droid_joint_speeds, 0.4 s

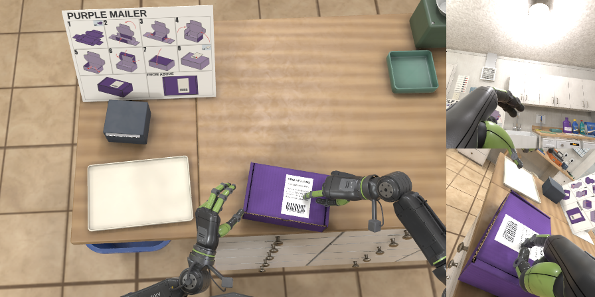R joints 82 50 -86 92 116 -60 -52, 483 -153 976, -1 6 -100, 8 99 6, 0, tips 33 78 94, 26 112 120, 5 40 64, -10 38 59, -22 37 55. L joints -4 34 -43 142 -71 -49 112, 397 98 1078, 86 -46 -23, -44 -44 -79, 73, tips 15 -3 125, 24 -91 126, 6 -90 126, -10 -40 66, -22 -39 60. Torso joints 451. Base. Camera 62 58 2286, 36 8 -93, 22 -98 0

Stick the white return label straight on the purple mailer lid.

[-0.03, 0.25, 0.00, 0.46, -0.12, 0.11, 0.22, 1.00, 0.000, 0.000, 0.000, 0.004, -0.007, 0.003, 0.000, 0.000, 0.000, 0.000, 0.000, 0.000, 0.000, 0.000, 0.000, 0.00, 0.00, 0.00, 0.00, 0.00, 0.00, 0.00, 0.24, 0.000, 0.000, 0.000, 0.000, 0.000, 0.000, 0.000, 0.000, 0.000, 0.000, 0.000, 0.000, 0.000, 0.000, 0.000, 0.000, 0.000, 0.000, 0.000]
